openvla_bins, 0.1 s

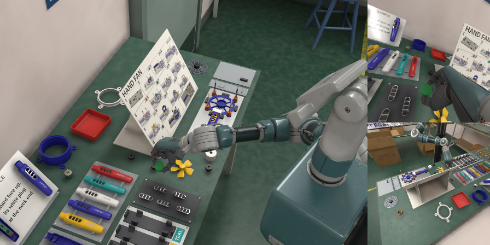R -80 144 1429, -30 75 58, -76 -56 33, 15, tips 16 26 124, 16 68 125, 6 45 63, -10 42 57, -22 41 51. Base. Camera 1963, 5 -69 -72

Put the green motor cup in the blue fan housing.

133 128 128 140 127 124 1 128 128 128 128 128 128 128 128 128 128 128 128 128 128 128 128 128 128
